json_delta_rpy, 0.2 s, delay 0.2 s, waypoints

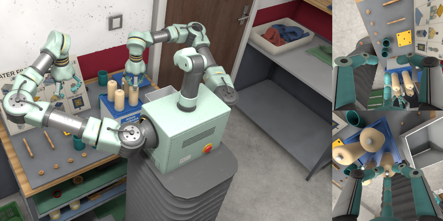R 434 -40 1089, 0 0 -100, -83 -55 0, 24, tips 0 -18 145, 19 8 147, -18 11 146. L 450 283 1158, 0 0 -100, 97 26 0, 43, tips 0 30 132, 26 -15 132, -26 -15 132. Base. Camera -574 601 2065, 56 -47 -68, -56 -82 11

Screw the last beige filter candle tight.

{"right": {"position": {"x": 0.0, "y": 0.1, "z": -3.9}, "rotation": {"roll": -0.1, "pitch": 0.0, "yaw": -57.4}, "grip": 0.07, "thumb": {"thumb_x": 0.0, "thumb_y": 1.1, "thumb_z": -0.2}, "index": {"index_x": -8.0, "index_y": -2.0, "index_z": -2.7}, "middle": {"middle_x": 6.1, "middle_y": -3.9, "middle_z": -2.5}}, "left": {"position": {"x": 0.9, "y": -0.3, "z": -0.8}, "rotation": {"roll": 0.1, "pitch": 0.0, "yaw": 0.0}, "thumb": {"thumb_x": 0.0, "thumb_y": -0.1, "thumb_z": 0.0}, "index": {"index_x": -0.3, "index_y": -0.2, "index_z": -0.1}, "middle": {"middle_x": -0.1, "middle_y": 0.0, "middle_z": -0.1}}, "base": {"forward": -0.3, "left": 0.4, "turn_left": 0.0}}
